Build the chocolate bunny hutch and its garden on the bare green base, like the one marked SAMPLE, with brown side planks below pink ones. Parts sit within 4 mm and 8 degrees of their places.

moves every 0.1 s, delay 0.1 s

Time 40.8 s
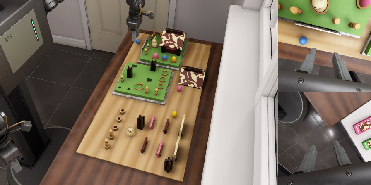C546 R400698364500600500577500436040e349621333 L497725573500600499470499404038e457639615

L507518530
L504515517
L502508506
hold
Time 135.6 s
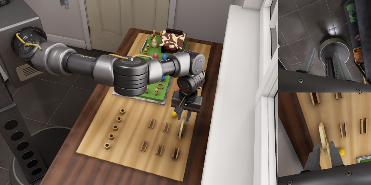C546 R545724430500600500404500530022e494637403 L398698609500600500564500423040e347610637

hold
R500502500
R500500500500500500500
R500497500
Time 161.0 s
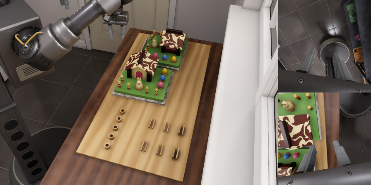C546 R472693529500600496401501513041e488602475 L398698609500600500564500423040e347610637

R485499507503498500500
R494500503
hold
hold
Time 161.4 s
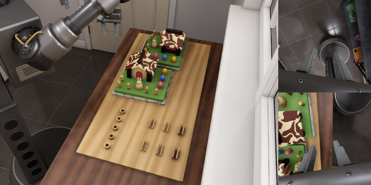C546 R467692531500600500401500510041e487601477 L398698609500600500564500423040e347610637

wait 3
R500499500
hold
hold
R500500500
hold
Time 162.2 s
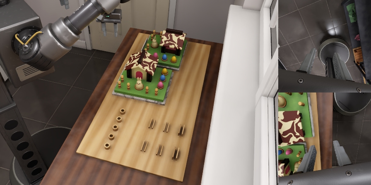C546 R467692531500600500401500510041e487601476 L398698609500600500564500423040e347610637

hold
hold
hold
hold
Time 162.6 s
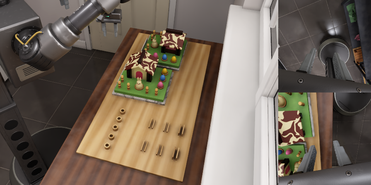C546 R467692532500600500401500510041e487601476 L398698609500600500564500423040e347610637

hold
hold
hold
hold
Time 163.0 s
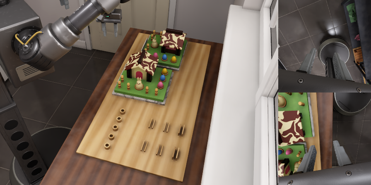C546 R467692532500600500401500510041e487601476 L398698609500600500564500423040e347610637

done
